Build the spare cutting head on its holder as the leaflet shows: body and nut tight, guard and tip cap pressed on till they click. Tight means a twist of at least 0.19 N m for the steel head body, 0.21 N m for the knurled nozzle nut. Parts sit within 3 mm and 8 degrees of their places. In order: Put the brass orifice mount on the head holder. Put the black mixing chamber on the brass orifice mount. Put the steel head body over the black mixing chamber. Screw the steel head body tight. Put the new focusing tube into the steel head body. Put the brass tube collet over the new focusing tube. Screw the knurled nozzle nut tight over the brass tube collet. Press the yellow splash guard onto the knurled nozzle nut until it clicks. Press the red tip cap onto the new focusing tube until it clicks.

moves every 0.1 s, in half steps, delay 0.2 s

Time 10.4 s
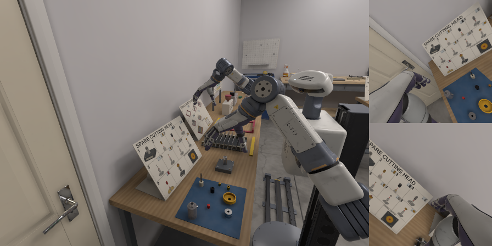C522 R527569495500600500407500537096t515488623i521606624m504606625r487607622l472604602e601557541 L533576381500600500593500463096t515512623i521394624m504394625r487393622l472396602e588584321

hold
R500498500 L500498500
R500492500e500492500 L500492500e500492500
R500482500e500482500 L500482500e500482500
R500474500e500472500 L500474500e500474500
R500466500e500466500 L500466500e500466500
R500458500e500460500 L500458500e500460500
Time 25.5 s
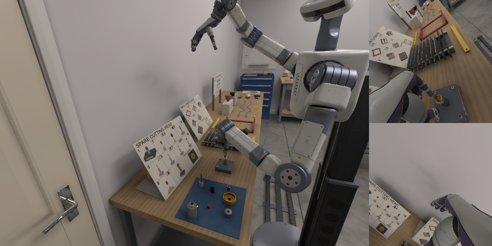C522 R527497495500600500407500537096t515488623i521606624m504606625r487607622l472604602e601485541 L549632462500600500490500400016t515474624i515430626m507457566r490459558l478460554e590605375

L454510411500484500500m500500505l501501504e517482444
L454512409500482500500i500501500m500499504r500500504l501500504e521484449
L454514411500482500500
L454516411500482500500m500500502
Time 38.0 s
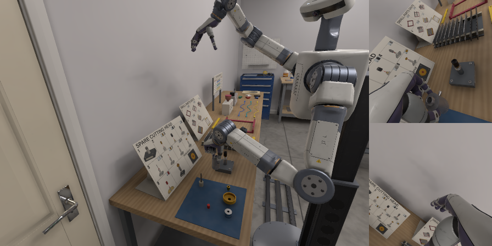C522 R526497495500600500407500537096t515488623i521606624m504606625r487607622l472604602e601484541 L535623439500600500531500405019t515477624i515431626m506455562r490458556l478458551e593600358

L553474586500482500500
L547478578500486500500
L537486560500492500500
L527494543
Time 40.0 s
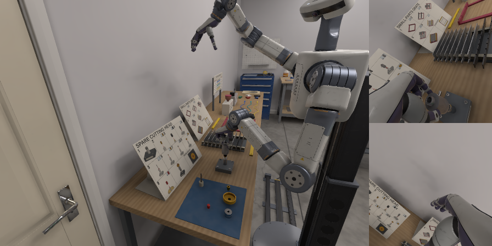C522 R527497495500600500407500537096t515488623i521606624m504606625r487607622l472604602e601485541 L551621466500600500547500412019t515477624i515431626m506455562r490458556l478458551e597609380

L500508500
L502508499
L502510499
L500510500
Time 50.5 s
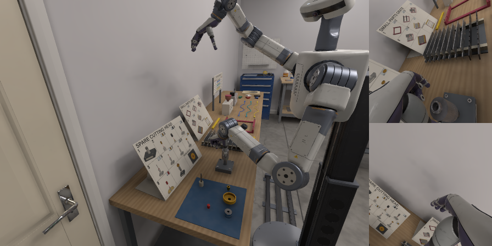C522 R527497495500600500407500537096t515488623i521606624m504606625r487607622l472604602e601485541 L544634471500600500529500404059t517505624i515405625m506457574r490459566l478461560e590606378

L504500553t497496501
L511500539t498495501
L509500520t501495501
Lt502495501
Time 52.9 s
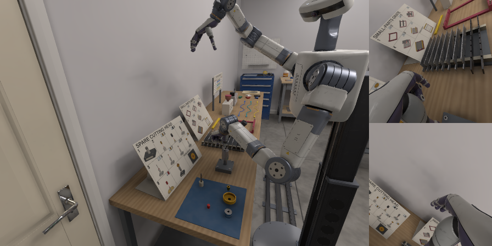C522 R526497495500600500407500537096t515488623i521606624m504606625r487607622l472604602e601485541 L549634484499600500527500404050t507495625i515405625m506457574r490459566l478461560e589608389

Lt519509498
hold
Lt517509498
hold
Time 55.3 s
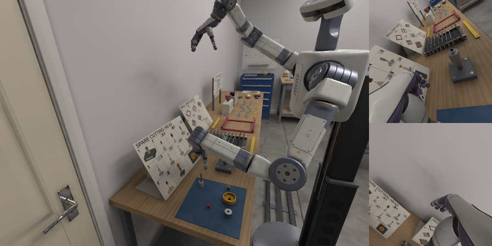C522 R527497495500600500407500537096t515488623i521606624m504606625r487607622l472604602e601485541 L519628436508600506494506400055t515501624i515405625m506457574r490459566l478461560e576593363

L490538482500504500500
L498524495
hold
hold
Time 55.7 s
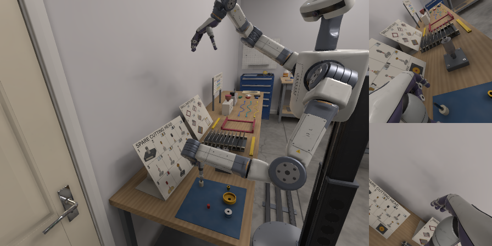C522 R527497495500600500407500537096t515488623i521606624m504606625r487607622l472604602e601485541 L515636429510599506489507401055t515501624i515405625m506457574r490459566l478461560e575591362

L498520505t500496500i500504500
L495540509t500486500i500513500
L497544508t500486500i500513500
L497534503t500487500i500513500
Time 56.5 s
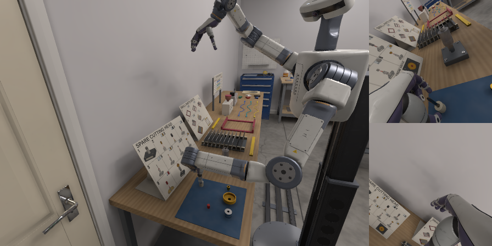C522 R527497495500600500407500537096t515488623i521606624m504606625r487607622l472604602e601485541 L514645430509599506489507401026t515482624i515425625m506457574r490459566l478461560e575593366

Lt500496500i500505500
Lt500498500i500505500
Lt500497500
Lt500497500i500505500
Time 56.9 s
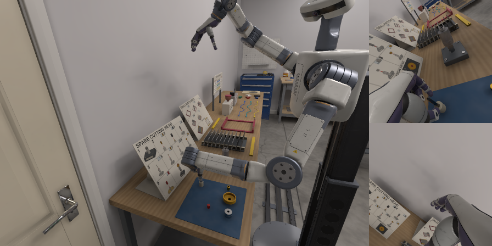C522 R527497495500600500407500537096t515488623i521606624m504606625r487607622l472604602e601485541 L514645430509599506489507401014t515474624i515433625m506457574r490459566l478461560e575594366

Lt500496500i501505500
Lt500496500i501505500
Lt499496500i500505500
Lt500496500i500505500
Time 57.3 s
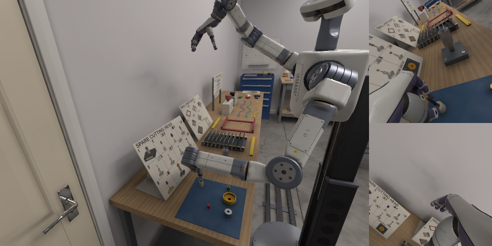C522 R527497495500600500407500537096t515488623i521606624m504606625r487607622l472604602e601485541 L514645430509599506489507401007t515470624i516440626m506457574r490459566l478461560e575594366

Lt500496500i500505500
Lt500496500i501506500
Lt500496500
Lt500499500i500503499
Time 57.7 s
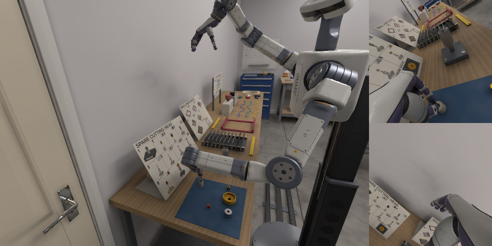C522 R527497495500600500407500537096t515488623i521606624m504606625r487607622l472604602e601485541 L514645430509599506489507401000t515466624i516445626m506457574r490459566l478461560e575594366

Lt501494498i501506497m500500499r500500499l501500499
Lt501490497i502510496m500500497r500500497l501500497
Lt501488496i502511496
L500488500i502511496m500500497r500500497l501500497
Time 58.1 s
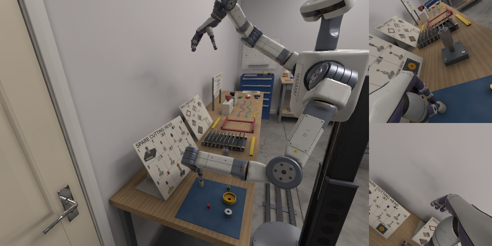C522 R527497495500600500407500537096t515488623i521606624m504606625r487607622l472604602e601485541 L514645430509599506489507401000t515465624i516447625m506457573r490459565l479461559e575593366

L502470499m500500497r500500497l501499497
L503448503m500500497
L510432509i501512496m500500497r500500497l500500498
L523424523m500500497r500499497l500500498
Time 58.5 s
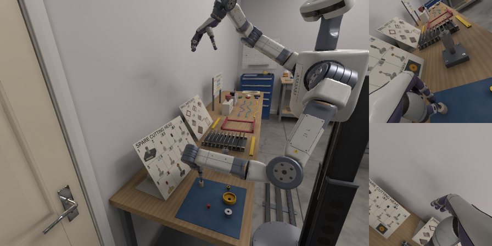C522 R527497495500600500407500537096t515488623i521606624m504606625r487607622l472604602e601485541 L514641430509599506489507401000t515464624i517447626m506457569r490460561l479461555e575593365

L541428539
L556440552m500500497r500499497l500499498
L564452561
L566462567e509518520
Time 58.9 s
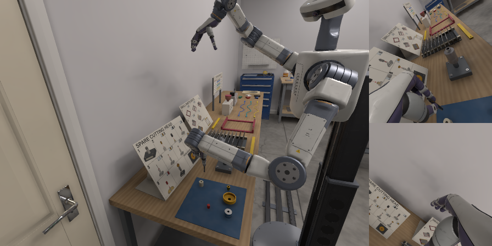C522 R527497495500600500407500537096t515488623i521606624m504606625r487607622l472604602e601485541 L521626436509599506489507401000t515464624i516448626m506457566r490459558l479460553e575591362

L566466567t502489496m500499498r500499499l500499499
L569468568
L568466566
L564468561
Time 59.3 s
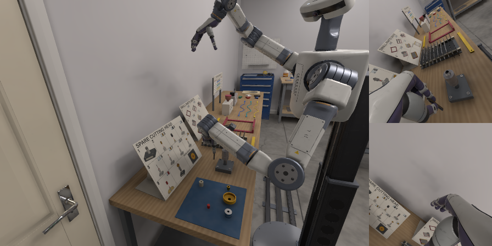C522 R527497495500600500407500537096t515488623i521606624m504606625r487607622l472604602e601485541 L535617450509599506489507401000t515464624i516448626m506456563r490458556l478459551e576594365

L556474554
L545482543
L534490533
L520496520
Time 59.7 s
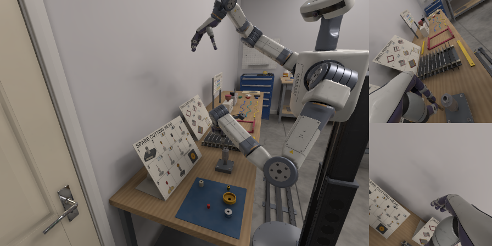C522 R527497495500600500407500537096t515488623i521606624m504606625r487607622l472604602e601485541 L548611462509599506489507401000t515464624i516448626m506456563r490458556l478459551e576597371

hold
hold
hold
hold
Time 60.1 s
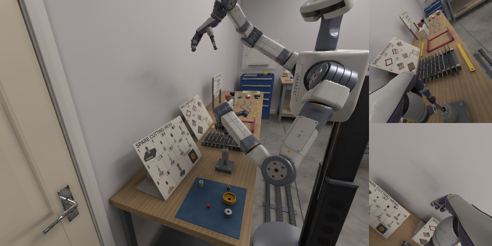C522 R527497495500600500407500537096t515488623i521606624m504606625r487607622l472604602e601485541 L552611466509599506489507401000t515464624i516448626m506456563r490458556l478459551e577598374

L500502500
L502506504
L502508505
L502510504
L500510500
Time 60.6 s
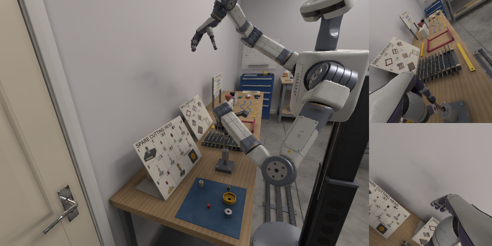C522 R527497495500600500407500537096t515488623i521606624m504606625r487607622l472604602e601485541 L551611466509599506489507401000t515464624i516448626m506456563r490458556l478459551e577598374

L500512500
L500512500
L500512500t503489497m500499500r499499499
L500510500
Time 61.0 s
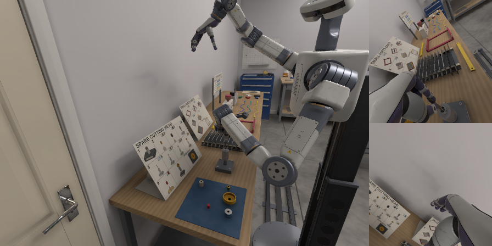C522 R527497495500600500407500537096t515488623i521606624m504606625r487607622l472604602e601485541 L552613467509599506489507401000t515464624i516448626m506456563r490458556l478459551e578599374

L500508500
L500506500
L500506500
L500506500
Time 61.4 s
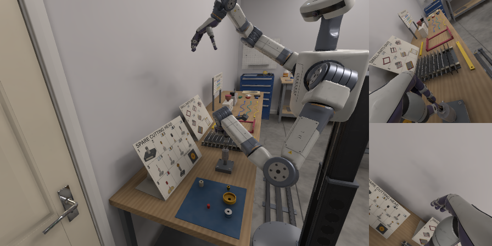C522 R527497495500600500407500537096t515488623i521606624m504606625r487607622l472604602e601485541 L552616467509599506489507401000t516465624i516448626m506455563r490457556l478459551e578599374

L499508498
L499510498
L499512498e509506500
L499512498
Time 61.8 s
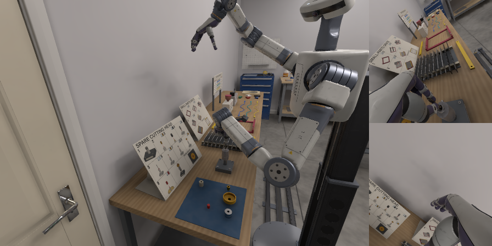C522 R527497495500600500407500537096t515488623i521606624m504606625r487607622l472604602e601485541 L552617466509599506489507401000t516465624i516448626m506455563r490457556l478459551e579600374

L499512498
L499510498
L501508497
hold
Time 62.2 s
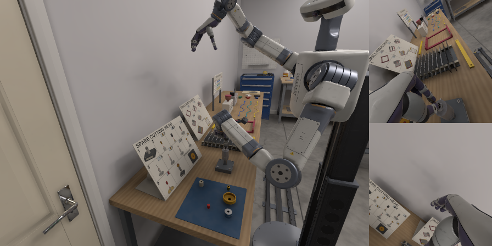C522 R527497495500600500407500537096t515488623i521606624m504606625r487607622l472604602e601485541 L551619466509599506489507401000t516465624i516448626m506455563r490457556l478459551e580600374

L500500500
hold
hold
L500500500
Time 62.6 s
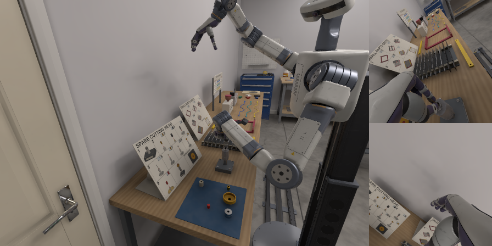C522 R527497495500600500407500537096t515488623i521606624m504606625r487607622l472604602e601485541 L552620466509599506489507401000t516465624i516448626m506455563r490457556l478459551e581601373

hold
hold
Lt501491498i502508497
L500498500t500497499i500503499
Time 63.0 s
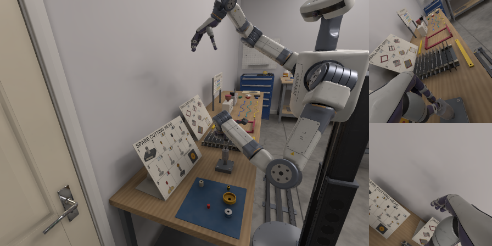C522 R527497495500600500407500537096t515488623i521606624m504606625r487607622l472604602e601485541 L551620466509599506489507401000t516465624i516448626m506455563r490457556l478459551e581601373

L500496500t500501500i500499500
L500492500t500503500i499497500
L500472500500502500500t500505500i499495500
L498450496500504500500t500513499i498482499m500502504r500502504l500500503
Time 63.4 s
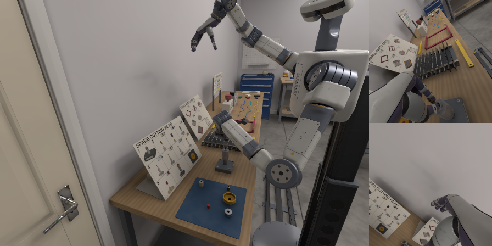C522 R527497495500600500407500537096t515488623i521606624m504606625r487607622l472604602e601485541 L552620466509599506489507401000t516466624i516447626m506455563r490457556l478459551e581601373

L496434480499508498500t500509500i499486500m500501504r500501504l500501503
L495438459497512497500t499503500i499491500m500500505r500502507l501502506
L492478436497518497500i500499500m500500503l500501504
L490526422496520495500m500502505r500500504l500500503
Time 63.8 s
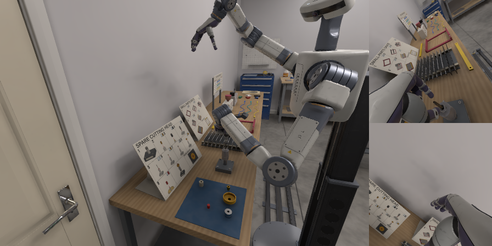C522 R527497495500600500407500537096t515488623i521606624m504606625r487607622l472604602e601485541 L551611464510599505486507401016t516476624i515433625m506456566r490459559l478459553e576598373

L489556415496522495500t500499500m500502505r500500502l500500502
L490564417496524495500r500500502e525490452
L490566422494524496500e522492460
L490566422495522498500m500499501r500500502l501500501
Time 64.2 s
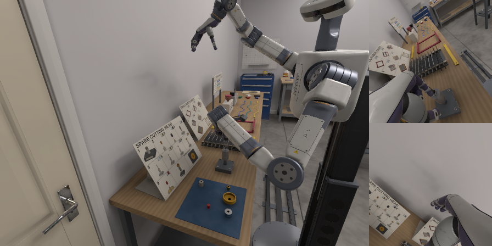C522 R527497495500600500407500537096t515488623i521606624m504606625r487607622l472604602e601485541 L549613449513599501473504404015t515474624i515432626m506458571r490459564l478460557e577594363

L489566424495522498500m500499501
L491568425495522498500m500499501
L493568433495518498500m500499501
L493566444495514498500
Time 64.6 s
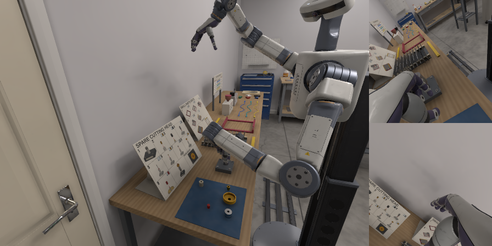C522 R527497495500600500407500537096t515488623i521606624m504606625r487607622l472604602e601485541 L547627432514599496457502410015t515474624i515432626m506457573r490459566l479460559e581591355

L495560465497510499500
L498550486498506501500
L500530496
hold
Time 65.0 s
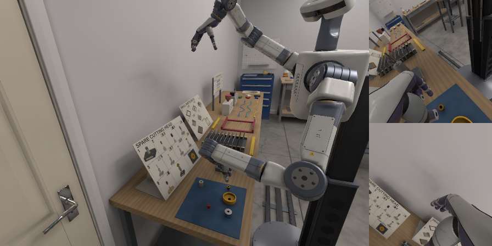C522 R527497495500600500407500537096t515488623i521606624m504606625r487607622l472604602e601485541 L546640420515598491448501415015t515474624i515432626m506457574r490459566l479460559e583590352

hold
hold
L502522504
L503542507
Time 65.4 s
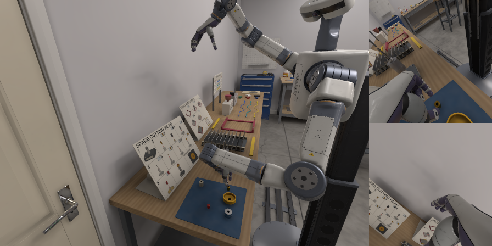C522 R527497495500600500407500537096t515488623i521606624m504606625r487607622l472604602e601485541 L546644419515598491447500415015t515474624i515432626m506457574r490459566l479460559e583591353

L503544507
L500532504
L501520502
hold
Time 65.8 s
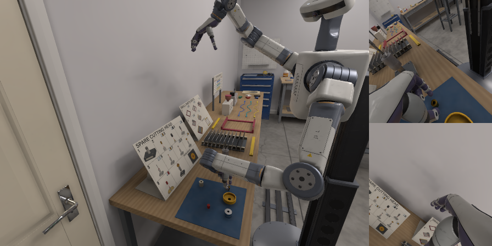C522 R527497495500600500407500537096t515488623i521606624m504606625r487607622l472604602e601485541 L546652420515598491447500415015t515474624i515432626m506457574r490459566l479460559e584593355

hold
hold
Lt500495500i500505500
hold
Lt500495500i500506500
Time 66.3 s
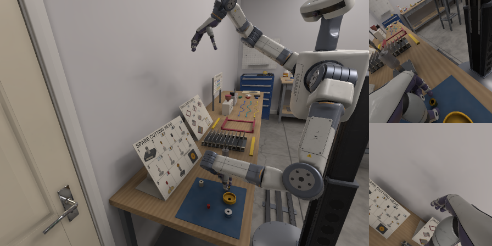C522 R527497495500600500407500537096t515488623i521606624m504606625r487607622l472604602e601485541 L546653421514598491447500415015t515474624i515432626m506457574r490459566l479460559e584594355

Lt500496500i500506500
Lt500496500i501506500
Lt500496500i501506500
Lt500498499i500504499
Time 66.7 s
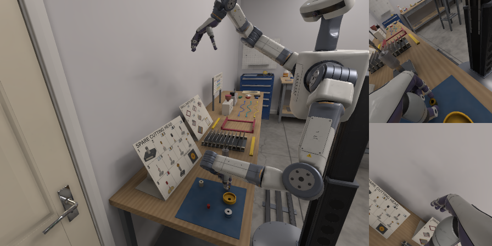C522 R527497495500600500407500537096t515488623i521606624m504606625r487607622l472604602e601485541 L546653421514598491447500415006t515469624i515438626m506456574r490459566l479460559e584594355

Lt501493498i501507497m500500498r500500498l500500499
L500496500t501491497i501509497m500500497r500500497l500500497
L500480500i501508497m500500497
L498460501t501490497m500500497r500500497
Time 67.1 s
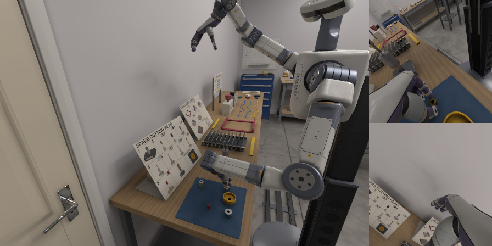C522 R527497495500600500407500537096t515488623i521606624m504606625r487607622l472604602e601485541 L546653421515598491447500415005t515468625i516441626m506456574r490459566l479460559e584594355

L499438507500494500500i501509497m500500497r500500497l501499498
L501422517500488500500m500500497l501499498
L505416537500484500500m500500497r500500497l501499498
L506418554500480500500m500500497l500500498
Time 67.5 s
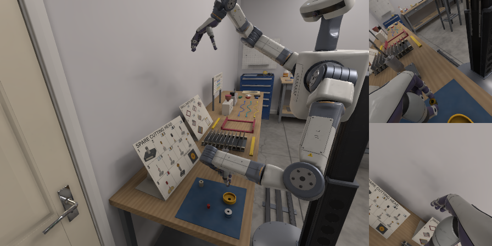C522 R527497495500600500407500537096t515488623i521606624m504606625r487607622l472604602e601485541 L546645421514599491448500415003t515467624i516441625m507456570r490460562l479460556e583592353

L508426568499476498500m500500497r500499497l500500498
L508434577499476498500
L508438584502476499500m500500497r500499498l500499498e482518547
L508440582502476499500e481518552
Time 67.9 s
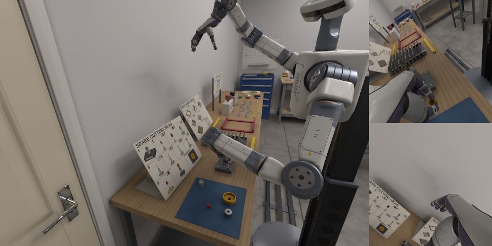C522 R527497495500600500407500537096t515488623i521606624m504606625r487607622l472604602e601485541 L548628432515599493461499408003t515467624i516441625m507456566r490459559l479459553e581591355

L510440583500476500500m500499498r500499498e477514556
L510442583500478500500e474510560
L510448577500482500500e474508560
L507458567500486500500
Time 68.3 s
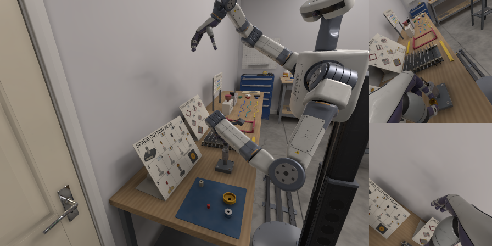C522 R527497495500600500407500537096t515488623i521606624m504606625r487607622l472604602e601485541 L549615449517598496477500403004t515467624i516441625m507456563r490458557l478459551e576594366

L505480550500490500500
L504496533
L503504516
hold
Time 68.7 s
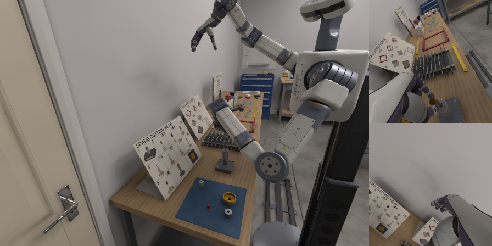C522 R527497495500600500407500537096t515488623i521606624m504606625r487607622l472604602e601485541 L551607464517598497488499401004t515467624i516441625m507455563r490458556l478458551e571595377

hold
hold
hold
L499504498
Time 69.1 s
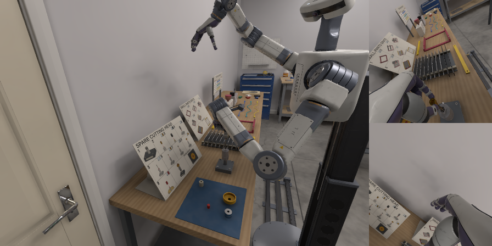C522 R527497495500600500407500537096t515488623i521606624m504606625r487607622l472604602e601485541 L551607466517598498489500401004t515467624i516441625m507455563r490458556l478458551e571596379

L499508498
L499512498
L500512500
L500512500
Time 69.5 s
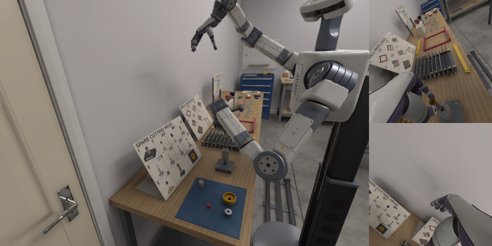C522 R527497495500600500407500537096t515488623i521606624m504606625r487607622l472604602e601485541 L551608466517598498489500401004t515467624i516441625m507455563r490458556l478458551e571596378

L500510500
L500512500
L500512500
L500512500
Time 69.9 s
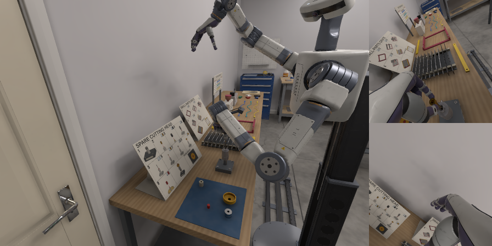C522 R527497495500600500407500537096t515488623i521606624m504606625r487607622l472604602e601485541 L551611466517598498489500401004t515467624i516441625m507455563r490458556l478458551e572597378

L500512500
L500512500
L500512500
L500512500
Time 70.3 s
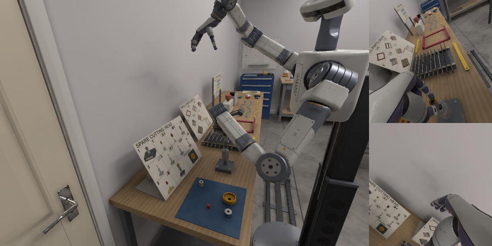C522 R527497495500600500407500537096t515488623i521606624m504606625r487607622l472604602e601485541 L551613465517598498489500401004t515467624i516441625m507455563r490458556l478458551e573597377

L500512500
L500510500
L500510500
L500512500
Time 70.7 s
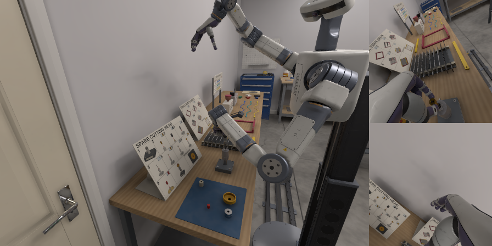C522 R527497495500600500407500537096t515488623i521606624m504606625r487607622l472604602e601485541 L551616466517598498489500401004t515467624i516441625m507455563r490458556l478458551e574598377

L500512500
L500512500
L500512500
L500512500
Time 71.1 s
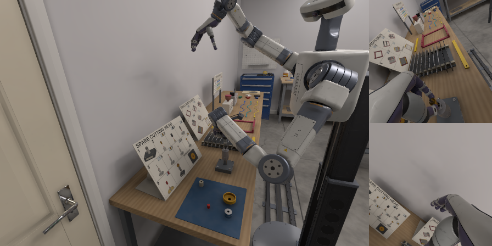C522 R527497495500600500407500537096t515488623i521606624m504606625r487607622l472604602e601485541 L551618466517598498488500401004t515467624i516441625m507455563r490458556l478458551e575598377

L500512500t502491498r500499500
L500512500
L500512500
L500512500
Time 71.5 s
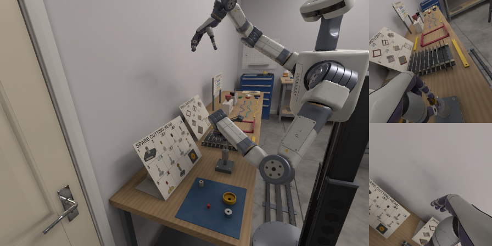C522 R527497495500600500407500537096t515488623i521606624m504606625r487607622l472604602e601485541 L551621465517598497489499401004t515467624i516441625m507455563r490457556l478458551e576599376

L500512500
L500512500
L500512500
L500510500
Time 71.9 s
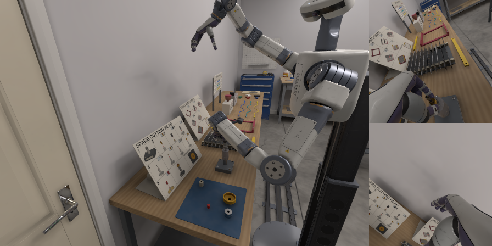C522 R527497495500600500407500537096t515488623i521606624m504606625r487607622l472604602e601485541 L551623466517598498489500401004t516467624i516441625m507455563r490457556l478458551e577599376

hold
L500500500
hold
hold
